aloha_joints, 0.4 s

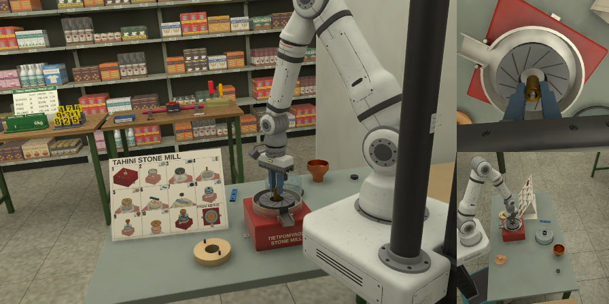R joints -10 26 135 2 19 -91, 423 70 160, 0 1 -100, 98 17 0, 19. Torso joints 589. Base. Camera -403 692 648, 83 -46 -32, -50 -86 -8
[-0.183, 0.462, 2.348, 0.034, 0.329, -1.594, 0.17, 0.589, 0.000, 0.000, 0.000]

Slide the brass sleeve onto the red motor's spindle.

[-0.183, 0.491, 2.347, 0.037, 0.300, -1.597, 0.00, 0.589, 0.000, 0.000, 0.000]
